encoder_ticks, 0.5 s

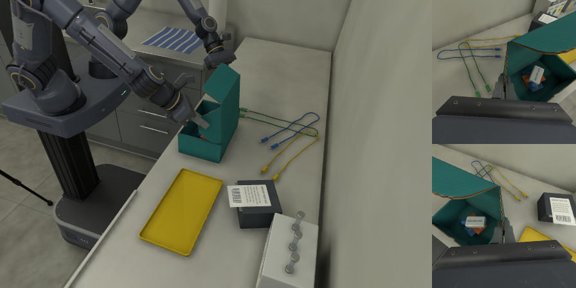R joints -6 34 -7 103 63 11 80, 602 -135 174, 61 38 -69, 56 -83 5, 2. L joints 1 34 0 102 48 10 91, 604 141 174, 61 -38 -70, -58 -81 -5, 2. Torso joints 585. Base. Camera 838 -819 720, -21 73 -66, 95 32 6
1985,2432,1968,3215,2760,2176,2958,2,2057,2432,2049,3205,2589,2163,3085,2,585,0,0,2048

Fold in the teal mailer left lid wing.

2215,2459,2335,3284,2751,1868,2977,4,2136,2438,2219,3279,2642,1935,3111,4,586,0,0,2048
